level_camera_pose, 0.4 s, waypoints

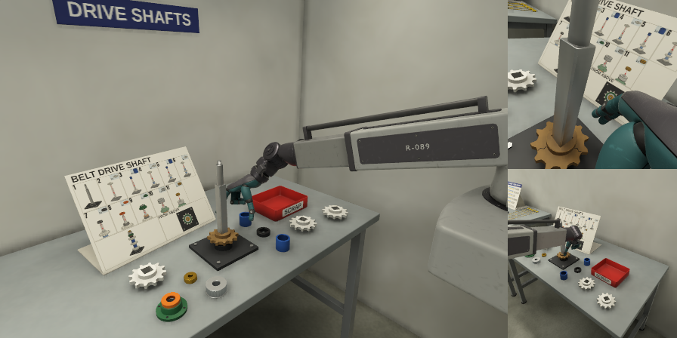R -66 453 868, -14 92 -36, -92 1 39, 93, tips 15 -10 122, 24 103 119, 6 105 123, -9 32 78, -18 32 70. Base. Camera 560, 0 33 94, 100 1 0
R483613467486592464408501539093t500500500i500500500m500500500r500500500l500500500 B500500500

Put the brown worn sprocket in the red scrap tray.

R476622462485592464408500539093t500501500m500499500l500500501
